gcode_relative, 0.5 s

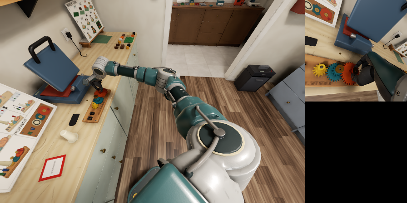R 697 -111 67, 0 0 -100, 92 38 0, 8, tips 15 31 124, 15 64 125, 7 44 68, -10 41 60, -21 40 55. Base. Camera 111 -53 573, 45 -40 -80, -66 -75 0

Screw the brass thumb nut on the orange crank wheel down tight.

G91 G1 X0.5 Y0.2 Z0.1 A0.3 B0.3 C-55.5 S0.0
M100 (middle) 0.1 0.1 -4.0
M100 (ring) 0.1 1.0 -1.5
M100 (little) -0.4 1.5 -2.6
